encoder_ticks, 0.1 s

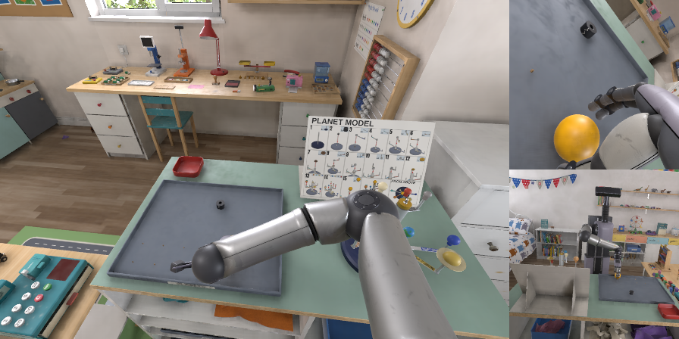R joints 92 21 69 115 -130 -88 120, 443 20 853, 0 0 -100, 94 -34 0, 64, tips 13 1 104, 20 77 105, 5 77 105, -8 34 55. Torso joints 758. Base. Head -8 41. Camera 135 -13 1439, 75 -10 -66, -14 -99 0
3095,2288,2832,3353,567,1044,3416,64,13,1,104,20,77,105,5,77,105,-8,34,55,758,0,0,2048,1957,2513

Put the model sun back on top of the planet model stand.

3087,2285,2823,3348,556,1050,3423,64,13,1,104,20,78,105,5,78,105,-8,34,55,758,0,0,2048,1957,2513
